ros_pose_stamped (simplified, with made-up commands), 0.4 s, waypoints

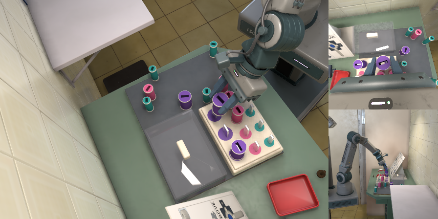R 522 86 184, 50 -19 -84, -36 -93 0, 37. Camera 781 285 874, -20 -37 -91, -70 70 -13
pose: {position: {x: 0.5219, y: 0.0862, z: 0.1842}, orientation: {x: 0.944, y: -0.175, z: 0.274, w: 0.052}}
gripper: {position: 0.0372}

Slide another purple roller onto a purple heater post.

pose: {position: {x: 0.5389, y: 0.1227, z: 0.1635}, orientation: {x: 0.917, y: -0.282, z: 0.269, w: 0.085}}
gripper: {position: 0.0273}
